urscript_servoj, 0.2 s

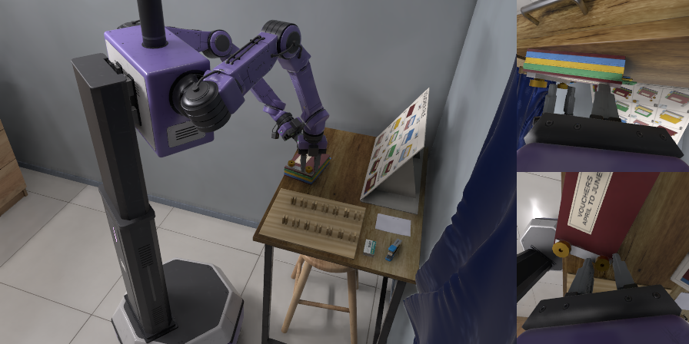R joints 114 -15 1 89 20 -29 131, 500 -152 66, 0 0 -100, 86 -50 0, 36. L joints 83 0 23 54 79 -49 -128, 579 -41 56, 17 -86 -49, 98 18 1, 0. Torso joints 812. Base. Camera -339 -1093 992, 44 66 -61, 84 -54 1
servoj([1.9981, -0.2704, 0.0232, 1.5618, 0.3467, -0.5017, 2.2844]) # right
rq_move(157) # right
servoj([1.4503, 0.0046, 0.4025, 0.9443, 1.3757, -0.8490, -2.2346]) # left
rq_move(255) # left
set_torso([0.812])
set_base([0.000, 0.000, 0.0000])

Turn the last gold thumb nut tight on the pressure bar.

servoj([1.9865, -0.1763, 0.1064, 1.5570, 0.0608, -0.4940, 1.8255]) # right
servoj([1.4361, -0.0053, 0.3927, 0.9243, 1.3686, -0.8474, -2.2189]) # left
set_base([0.000, 0.000, 0.0002])
